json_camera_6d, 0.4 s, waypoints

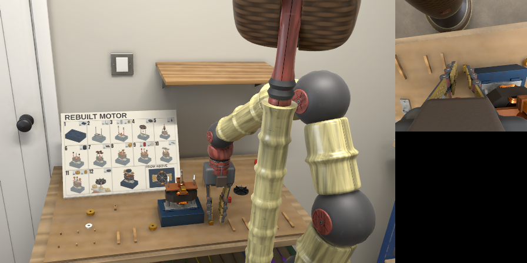R 58 265 1212, -4 92 39, -99 2 -15, 23. Base. Camera 766, 5 -92 -39
{"arm": {"position": [0.058, 0.265, 1.212], "rotation": [0.149, 0.391, -0.908, -0.988, 0.021, -0.153], "gripper": 0.023}, "base": [0.000, 0.000, 0.000]}

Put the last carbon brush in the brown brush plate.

{"arm": {"position": [0.050, 0.269, 1.210], "rotation": [0.123, 0.390, -0.913, -0.992, 0.011, -0.129], "gripper": 0.023}, "base": [0.000, 0.000, 0.000]}
